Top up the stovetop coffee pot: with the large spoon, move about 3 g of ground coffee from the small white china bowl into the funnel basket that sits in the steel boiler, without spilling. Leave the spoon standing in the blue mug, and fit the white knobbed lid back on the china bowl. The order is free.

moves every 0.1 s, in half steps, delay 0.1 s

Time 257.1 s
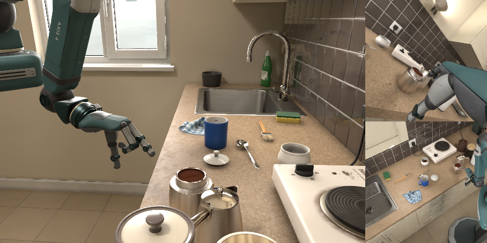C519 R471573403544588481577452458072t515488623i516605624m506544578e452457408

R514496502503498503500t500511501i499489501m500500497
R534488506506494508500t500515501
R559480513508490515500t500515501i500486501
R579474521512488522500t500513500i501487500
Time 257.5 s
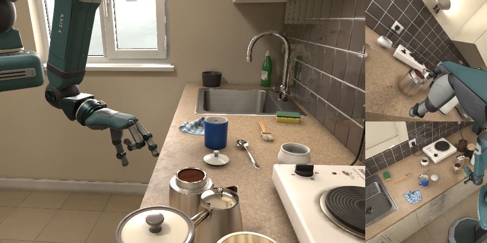C519 R476571404541590485580457458054t515500624i515595625m506544575e450453410

R590468529514486525500t500513500i501487500
R592466534513486527500t500513500i500488500
R593466538513486527500t500512500i500488500
R591468544511486526500t500509500i500488500
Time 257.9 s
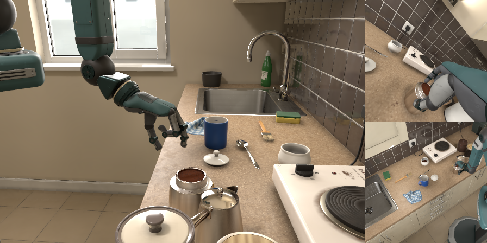C519 R495565410524597497590476464031t515515624i515578625m506544575e443436422

R590468549511486526500t500509500i500488500
R589470553509488526500t500509500i500488500
R584472556509488526500t500510500i500495500
R582472560507488527500t500504500i500496500
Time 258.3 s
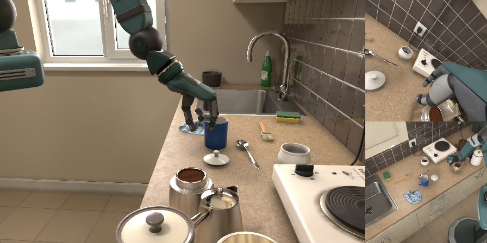C519 R514559420505600505596496472012t515527625i515563626m506544575e440431430

R581472564507488527500t500504500i500498500
R578474567505488524500t500504499i500494499m500500499
R575476570505488524500t501515496i502485495m500500497
R572474573503490524500t500501500i500501500m500499500
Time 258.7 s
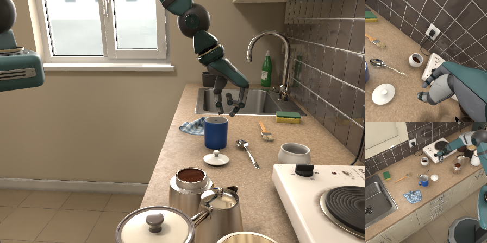C519 R530553434485598509597516481004t515533624i516559625m506544574e445435436

R570474575503490524500i499505501m500500501
R569476579501490523500
R565478578501490523500
R559478576500490523500
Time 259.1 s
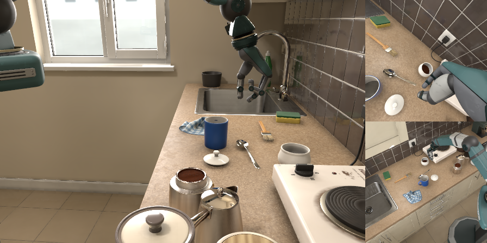C519 R545548450466594509593535489004t515533624i516560625m506544574e454447443

R545480566499492516500
R533486549499494512500
R519490528500498506500
hold
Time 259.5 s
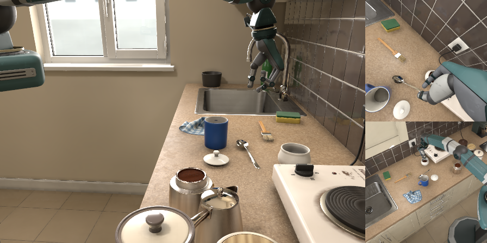C519 R553544462454589506588546494004t515533624i516560625m506544575e463468449

R502498501500500500500
hold
hold
hold
